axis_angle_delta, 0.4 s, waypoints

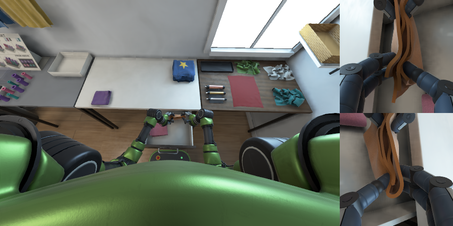R 446 -111 782, 55 52 -65, 77 -1 64, 4, tips 0 -13 146, 12 9 147, -12 7 147. L 445 -20 780, 53 -54 -65, -77 1 -64, 4, tips 0 14 143, 12 -7 145, -12 -8 146. Base. Head 0 66. Camera 92 0 1640, 41 0 -91, 0 -100 0

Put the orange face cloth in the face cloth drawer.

right position: -5.6 0.1 -6.4; rotation: 0.01 1.00 -0.01 6.6; gripper: 0.0; thumb: 0.0 2.7 -1.4; index: 0.0 -2.1 -1.0; middle: 0.0 -2.2 -1.1
left position: -5.5 0.2 -6.3; rotation: 0.05 1.00 0.01 6.4; gripper: 0.0; thumb: 0.0 -2.0 -1.0; index: 0.0 1.6 -0.8; middle: 0.0 1.8 -0.9
base: 0.0 0.0 0.0
